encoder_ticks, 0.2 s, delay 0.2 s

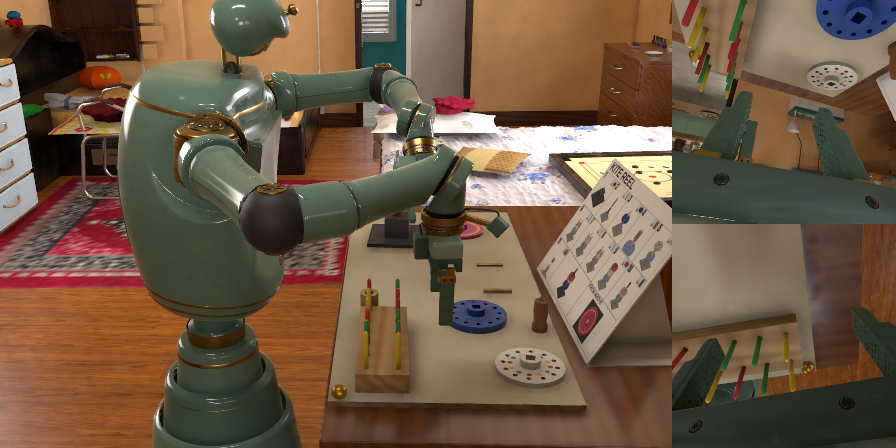R joints 93 66 -84 107 125 -113 75, 461 -348 180, -1 -1 -100, 6 -100 0, 110. L joints 100 27 -96 109 103 -50 14, 454 -57 219, 11 -66 -74, 99 16 0, 53. Torso joints 312. Base. Camera 381 -1464 730, -7 93 -35, 100 7 -3
3104,2796,1094,3265,3472,765,2897,110,3191,2360,957,3292,3214,1480,2209,53,312,0,0,2048

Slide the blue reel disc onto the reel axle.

3104,2796,1094,3265,3472,766,2897,110,3157,2314,905,3298,2908,1477,2600,59,312,0,0,2048
